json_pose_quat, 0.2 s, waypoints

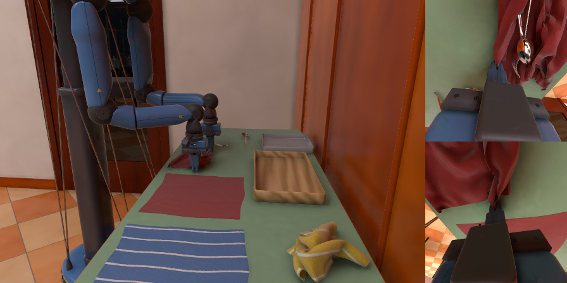R 367 -72 13, 0 0 -100, 100 1 0, 2. L 391 173 15, 0 0 -100, -100 -1 0, 3. Base. Camera 597 -1183 468, -14 95 -29, 99 14 -1
{"right": {"position": [0.367, -0.072, 0.013], "rotation": [0.001, -0.705, -0.710, 0.000], "gripper": 0.002}, "left": {"position": [0.391, 0.173, 0.015], "rotation": [0.002, 0.710, -0.704, 0.001], "gripper": 0.003}, "base": [0.000, 0.000, 0.000]}

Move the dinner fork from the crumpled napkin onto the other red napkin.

{"right": {"position": [0.370, -0.072, 0.022], "rotation": [0.001, -0.705, -0.709, 0.000], "gripper": 0.003}, "left": {"position": [0.393, 0.174, 0.023], "gripper": 0.004}}
